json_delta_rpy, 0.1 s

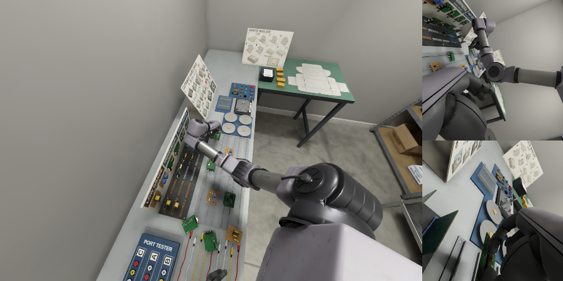R 456 -508 81, -34 -14 -93, 16 -98 9, 11, tips 16 27 109, 22 61 110, 5 44 64, -12 42 57, -28 40 52. L 66 53 235, -60 -77 22, -75 64 19, 96, tips 15 12 123, 26 -105 124, 5 -106 125, -16 -106 122, -40 -102 103. Base. Head -57 57. Camera 198 -59 805, 29 -46 -84, -84 -54 0

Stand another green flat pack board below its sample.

{"right": {"position": {"x": 5.9, "y": 14.4, "z": 5.0}, "rotation": {"roll": 2.5, "pitch": -9.0, "yaw": 0.5}, "grip": 0.00, "thumb": {"thumb_x": 0.4, "thumb_y": 1.1, "thumb_z": -0.1}, "index": {"index_x": 0.4, "index_y": -1.5, "index_z": -0.9}}}
